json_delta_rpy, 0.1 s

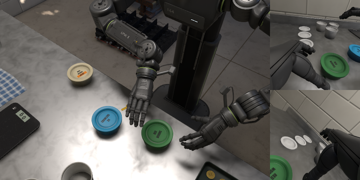R 599 157 148, 39 24 -89, 82 35 46, 81, tips 13 -31 89, 18 110 90, 3 111 91, -11 111 88, -26 106 69. L 526 281 103, 13 -73 -67, -98 -18 0, 81, tips 12 10 103, 18 -86 105, 4 -89 105, -11 -90 102, -23 -88 86. Camera 933 388 770, -50 -40 -77, -62 78 0

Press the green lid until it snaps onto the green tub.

{"right": {"position": {"x": -1.1, "y": -3.1, "z": 4.7}}, "left": {"position": {"x": -1.8, "y": 1.9, "z": 4.8}}}
